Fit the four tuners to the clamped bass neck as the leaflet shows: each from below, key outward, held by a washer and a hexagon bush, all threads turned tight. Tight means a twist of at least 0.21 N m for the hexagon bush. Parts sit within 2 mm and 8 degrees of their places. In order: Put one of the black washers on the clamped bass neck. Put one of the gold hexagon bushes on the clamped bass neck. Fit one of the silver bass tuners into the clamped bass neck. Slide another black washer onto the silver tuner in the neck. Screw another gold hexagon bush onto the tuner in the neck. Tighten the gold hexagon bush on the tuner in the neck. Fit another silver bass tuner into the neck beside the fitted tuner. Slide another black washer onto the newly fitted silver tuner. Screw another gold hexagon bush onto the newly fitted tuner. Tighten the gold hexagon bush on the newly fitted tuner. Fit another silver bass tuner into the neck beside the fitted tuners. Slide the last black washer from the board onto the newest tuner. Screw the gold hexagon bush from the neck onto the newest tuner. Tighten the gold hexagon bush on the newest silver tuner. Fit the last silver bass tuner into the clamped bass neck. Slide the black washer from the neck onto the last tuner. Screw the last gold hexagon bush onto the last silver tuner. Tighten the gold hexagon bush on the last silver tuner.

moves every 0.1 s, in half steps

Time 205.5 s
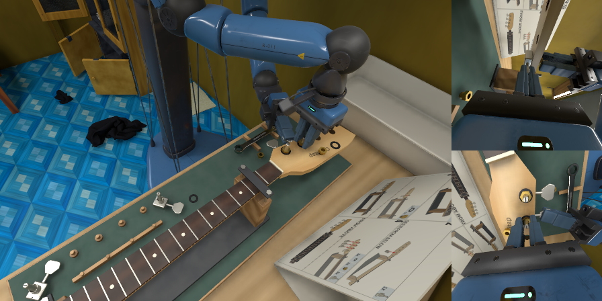C551 R553611347500600500448500585016e482556384 L548618354518500402500400500004e525567472

R497500501500608500500
R499500502500610500500
R499500502499610502500
R499500502502610501500
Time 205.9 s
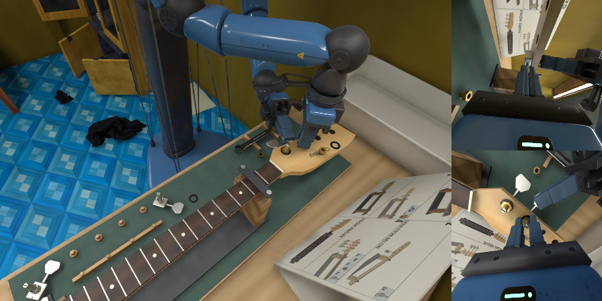C551 R553611347500600499528500596016e482556384 L548618354518500402500400500004e525567472

R499500502502610501500
R499500502500610500500
R499500502500610500500
R499500502500612500500
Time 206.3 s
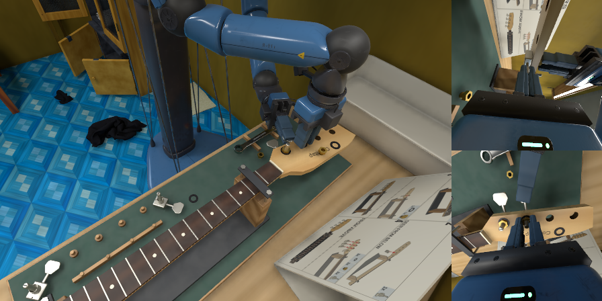C551 R553611347500600499590500544016e482556384 L548618354518500402500400500004e525567472

R499500502501612498500
R499500502501610498500
R499500502500610500500
R501500503500610500500
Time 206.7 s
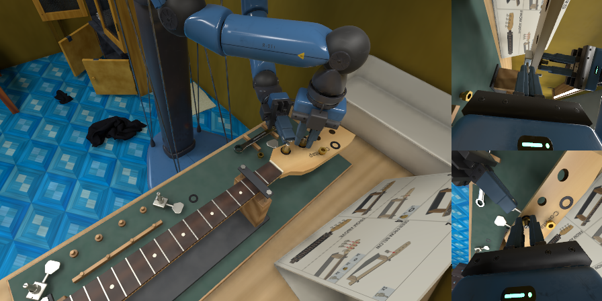C551 R553611347500600500596500472016e482556384 L548618354518500402500400500004e525567472

R501500503501610498500
R501500503501610498500
R501500503501610498500
R502500501500610500500
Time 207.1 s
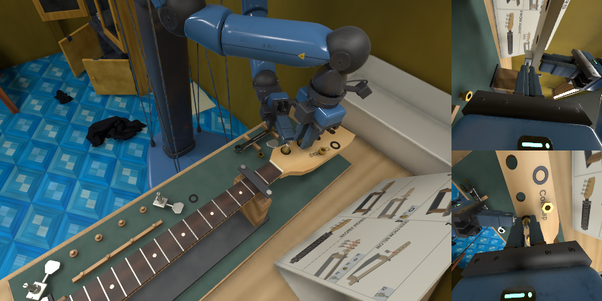C551 R553611347499600500534500406016e482556384 L548618354518500402500400500004e525567472

R502500501500610500500
R502500501499586497510
R500500500499542497500
hold
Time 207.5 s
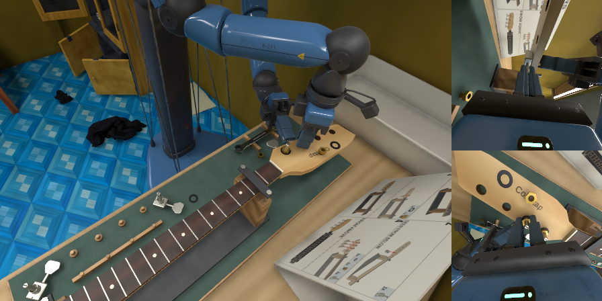C551 R553611347500600500475500403016e482556384 L548618354518500402500400500004e525567472

hold
hold
hold
R500498500500474500500
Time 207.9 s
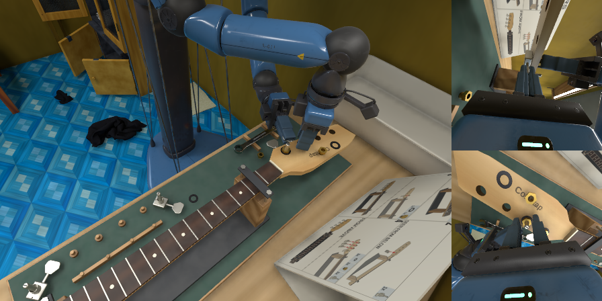C551 R553611347500600500475500403026e482556384 L548618354518500402500400500004e525567472

R500498500500430500500
R500500500500400500500
R499500502500392500500
R499498502498390499500
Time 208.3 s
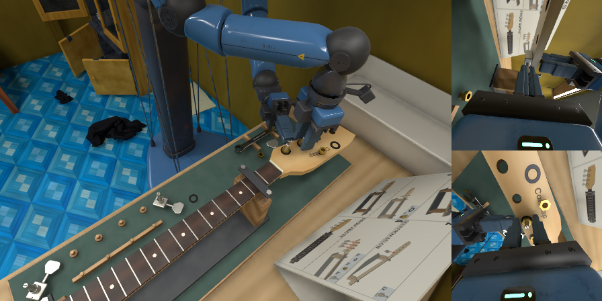C551 R553611347500600500539500408026e482556384 L548618354518500402500400500004e525567472

R500498500498390499500
R500500500500390500500
R500500500500390500500
R500500500500388500500
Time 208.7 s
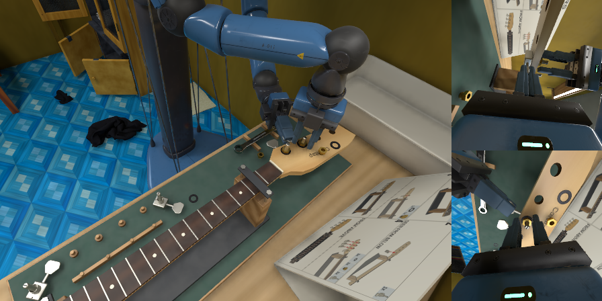C551 R553611347500600500595500467026e482556384 L548618354518500402500400500004e525567472

R500500500500388500500
R500498500500390500500
R500498500500390500500
R500500500500390500500
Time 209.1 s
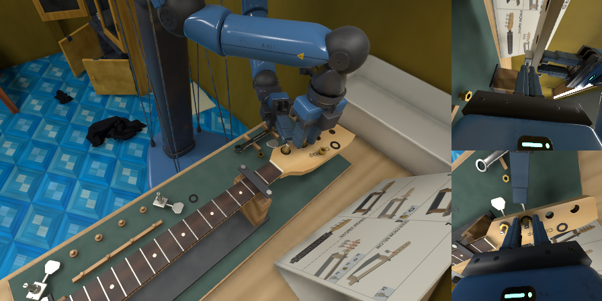C551 R553611347500600500587500549026e482556384 L548618354518500402500400500004e525567472

R499500502499390502500
R499498502499390502500
R500498500500390500500
R500500500500390500500
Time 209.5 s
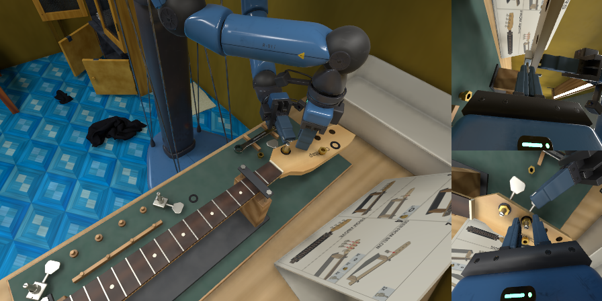C551 R553611347500600500522500598026e482556384 L548618354518500402500400500004e525567472

R500500500500390500500
R500500500500390500500
R500500500500390500500
R500500500500414500474
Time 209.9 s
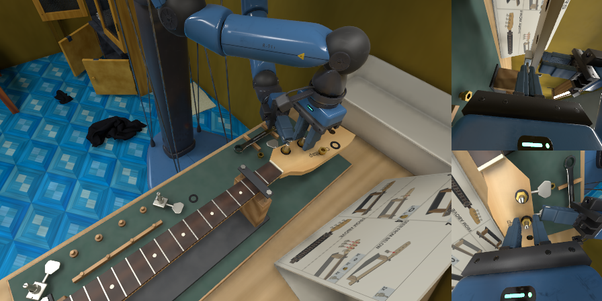C551 R553611347500600500443500582026e482556384 L548618354518500402500400500004e525567472

R500498500500458500500
hold
hold
hold
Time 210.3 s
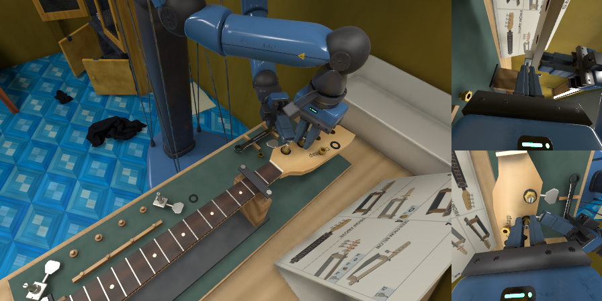C551 R553611347500600500428500570016e482556384 L548618354518500402500400500004e525567472

hold
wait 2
R499500502500546500500
R499500502500594500500
R499500502500610500500
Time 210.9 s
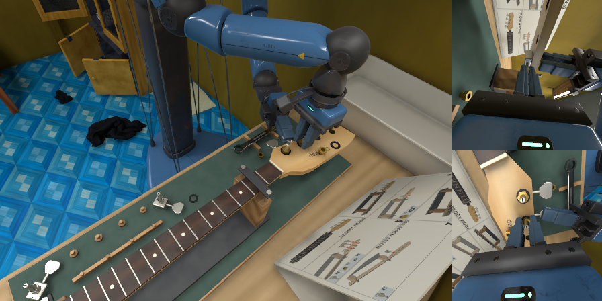C551 R553611347500600500457500590016e482556384 L548618354518500402500400500004e525567472

R500500500500610500500
R500500500500608500500
R499500502500610500500
R499500502500610500500
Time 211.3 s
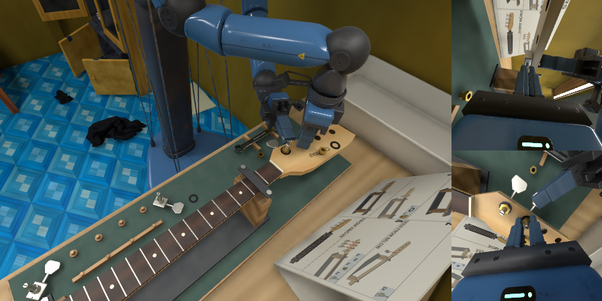C551 R553611347500600500538500593016e482556384 L548618354518500402500400500004e525567472

R499500502500610500500
R499500502500610500500
R499500502500610500500
R499500502501610498500
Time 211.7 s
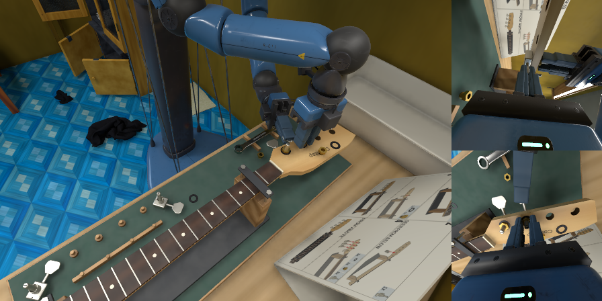C551 R553612347499600500594501534016e482556384 L548618354518500402500400500004e525567472

R499500502501610498500
R499500502500612500500
R500500500500610500500
R500500500500610500500
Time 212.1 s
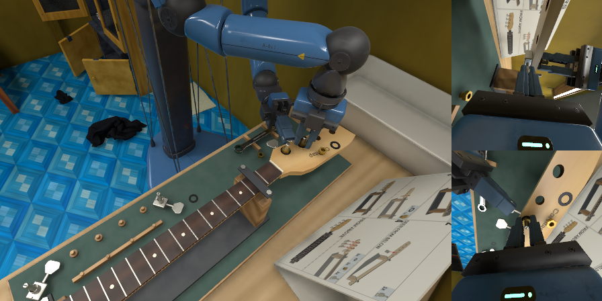C551 R553612347500600500588500453016e482556384 L548618354518500402500400500004e525567472

R500500500500610500500
R499500502500610500500
R499500502498610499500
R500500500498612499500
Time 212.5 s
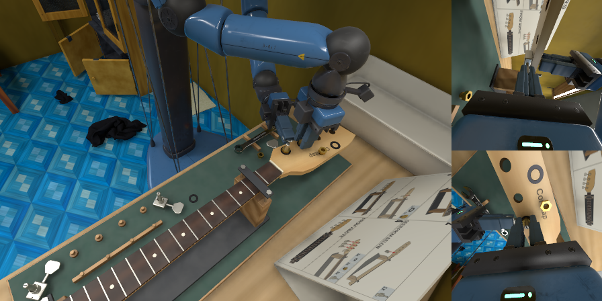C551 R553612347500600500524500403016e482556384 L548618354518500402500400500004e525567472

R500500500500604500510
R500500500500564500500
hold
hold
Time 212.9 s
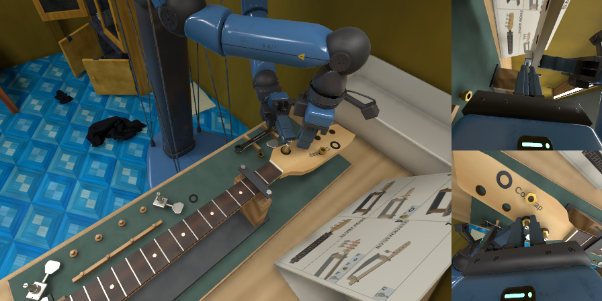C551 R553612347500600500475500403020e482556384 L548618354518500402500400500004e525567472

hold
hold
R500498500500492500500
R499498502500452500500
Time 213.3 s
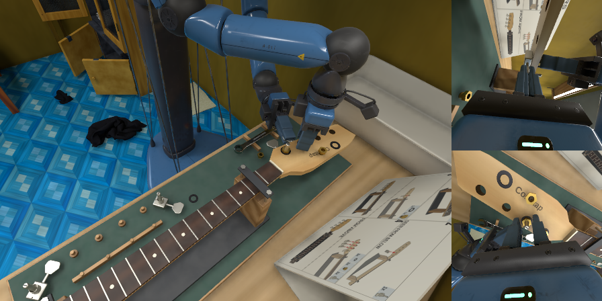C551 R553612347500600500478500403026e482556384 L548618354518500402500400500004e525567472

R499498502500410500500
R500500500500390500500
R500500500500386500500
R500498500501384498500
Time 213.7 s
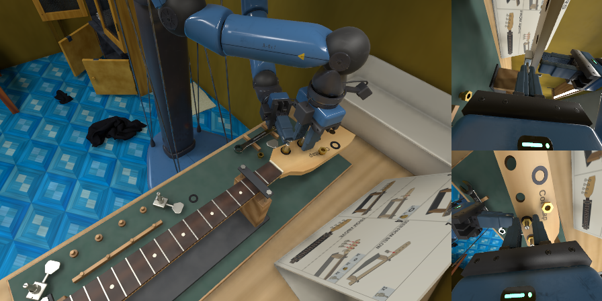C551 R553612347500600500551500414026e482556384 L548618354518500402500400500004e525567472

R500498500501384498500
R500500500500386500500
R500500500500386500500
R500500500500384500500
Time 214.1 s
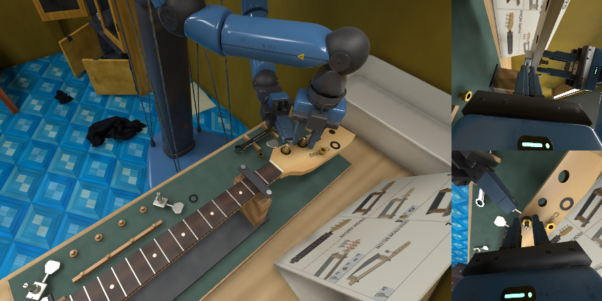C551 R553612347500600500596500473026e482556384 L548618354518500402500400500004e525567472

R500500500500386500500
R499498502500386500500
R500498500500384500500
R500500500498384499500
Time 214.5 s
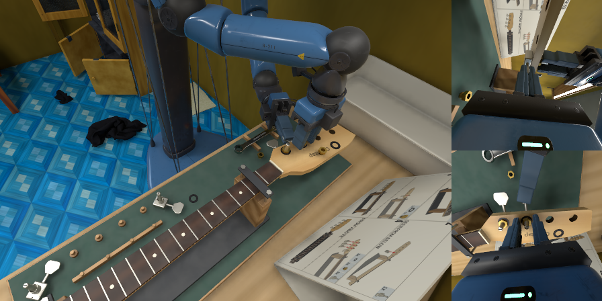C551 R553612347500600500575500566026e482556384 L548618354518500402500400500004e525567472

R500500500498386499500
R499500502500386500500
R499498502500386500500
R500498500500386500500
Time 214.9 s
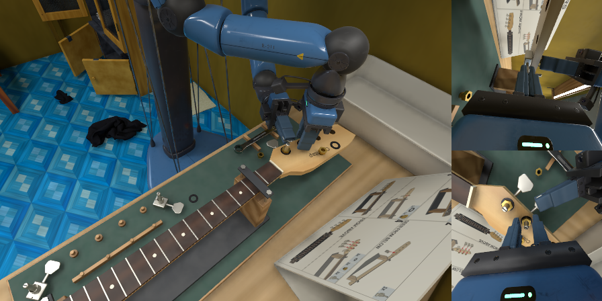C551 R553612348500600500509500600026e482556384 L548618354518500402500400500004e525567472

R500500500499384502500
R500500500500384500500
R500500500500386500500
R500498500500386500500
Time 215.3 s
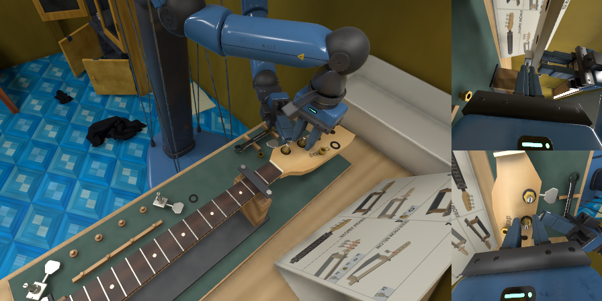C551 R553612347500600500430500571026e482556384 L548618354518500402500400500004e525567472

R500498500500384500500
R500500500498384499500
R500500500498392499474
R499500502500434500500
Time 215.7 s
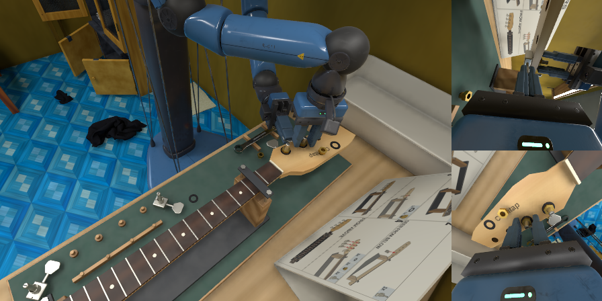C551 R553612347500600500401500483026e482556384 L548618354518500402500400500004e525567472

R499498502500478500500
R500500500500496500500
R500500500500506500500
R500500500500546500500
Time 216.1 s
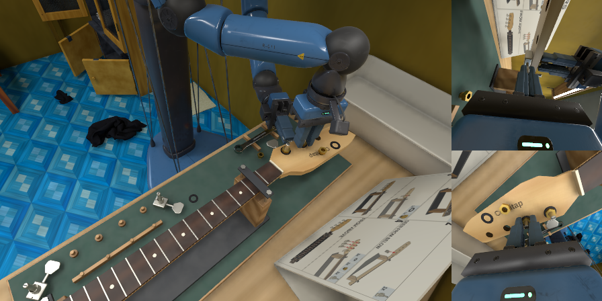C551 R553612347500600500403500475016e482556384 L548618354518500402500400500004e525567472

R500500500500588500500
R500500500500606500500
R500500500500608500500
R500500500500608500500
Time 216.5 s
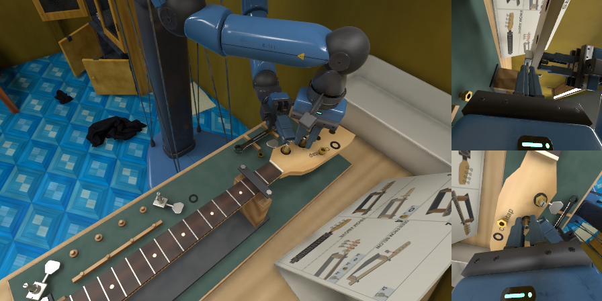C551 R553612347500600500411500546016e482556384 L548618354518500402500400500004e525567472

R499500502500608500500
R499500502500608500500
R500500500501608498500
R500500500501608498500
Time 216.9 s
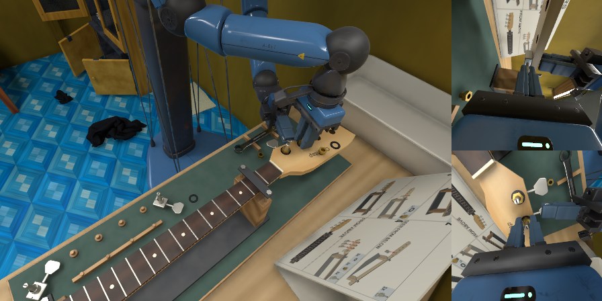C551 R553612347500600500473500596016e482556384 L548618354518500402500400500004e525567472

R499500502500608500500
R499500502500608500500
R499500502501608498500
R499500502501608498500
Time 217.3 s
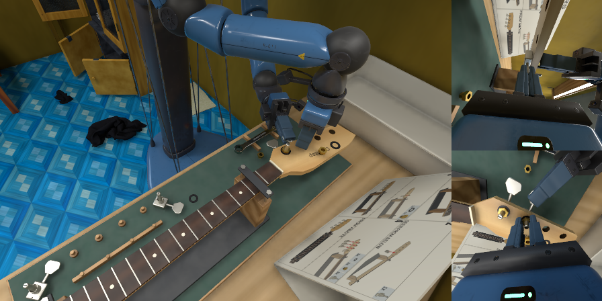C551 R553612347500600500552500585016e482556384 L548618354518500402500400500004e525567472

R499500502500608500500
R499500502500608500500
R499500502501610498500
R499500502501610498500
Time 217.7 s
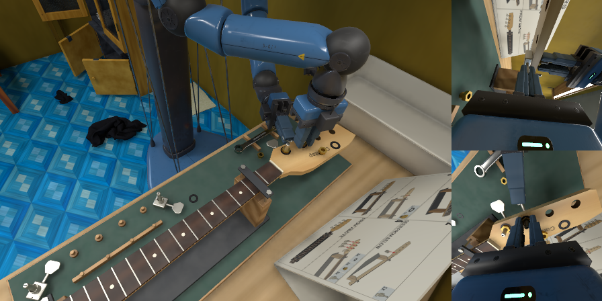C551 R553612347500600500598500520016e482556384 L548618354518500402500400500004e525567472

R499500502500608500500
R499500502500608500500
R501500503500610500500
R501500503500610500500
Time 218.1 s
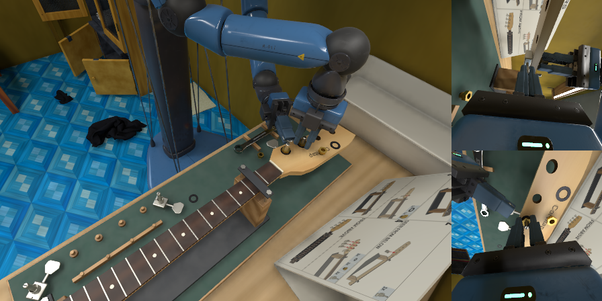C551 R553612347499600500582501442016e482556384 L548618354518500402500400500004e525567472

R501500503500610500500
R502500501500612500500
R502500501500604500500
R500500500500566500500
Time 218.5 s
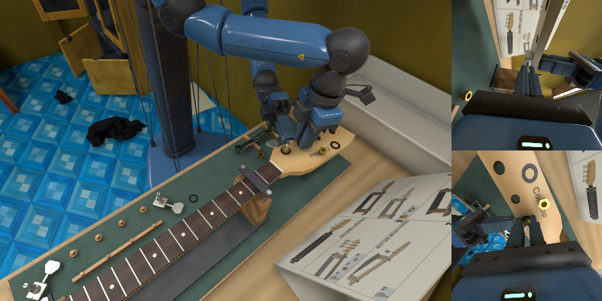C551 R553612347500600500516500401016e482556384 L548618354518500402500400500004e525567472

R500500500500526500500
hold
hold
R502500501500504500512 L500500500500500500516
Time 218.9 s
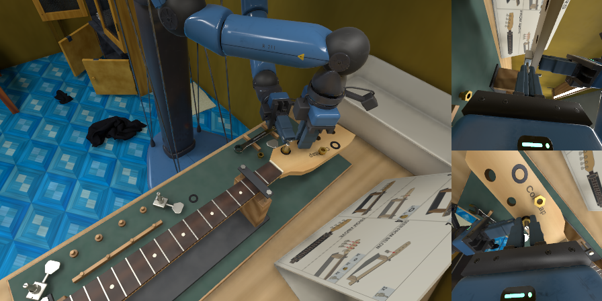C551 R553612347500600500506500400016e482556384 L548618354518500402500400500004e525567472

hold
hold
hold
hold
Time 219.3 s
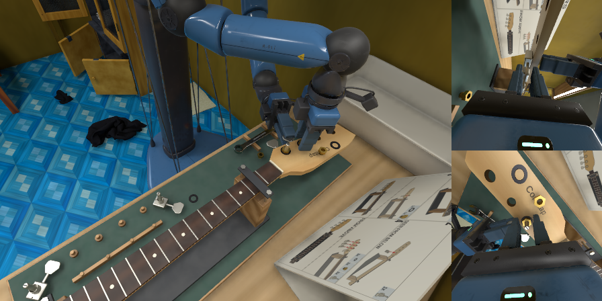C551 R553612347500600500505500400028e482556384 L548618354518500402500400500020e525567472

R500500500
R498496499 L499498504
R497480501 L497498519
R497462501500500500512 L492500538
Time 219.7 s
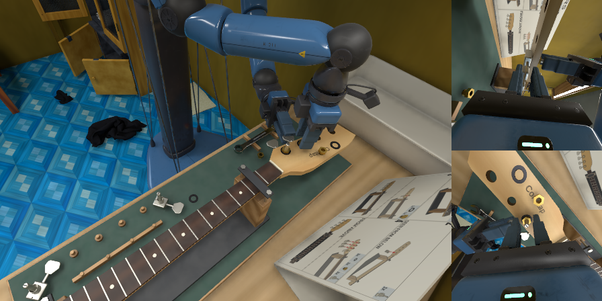C551 R553610347500600500505500400028e482556384 L548618356518500402500400500020e524567474

R493458500 L491498552
R483466496 L494498563498498499500
R468480490500498500500 L502494572498494499500
R449492483500496500500 L511492577500490500500
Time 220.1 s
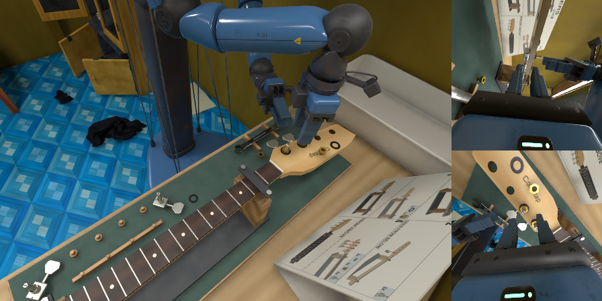C551 R548603346500600500506500400040e480557384 L548617372521500402500400500020e521566487

R425500476500494500500 L515492578500488500500
R406500471500494500500 L516490573500488500500
R399502468500494500500 L513492557498490499500
R397504467500492500500 L509494537498494499500
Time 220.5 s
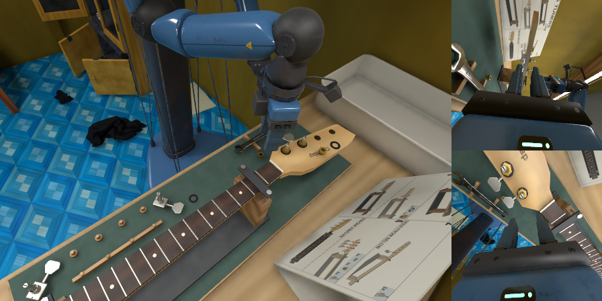C551 R528603340501600500510500401040e467562386 L551616386528500404500400500020e517564499

R397510467499492502500 L505498518
R398518465499494502500
R401528467499494502500
R403538469499492502500
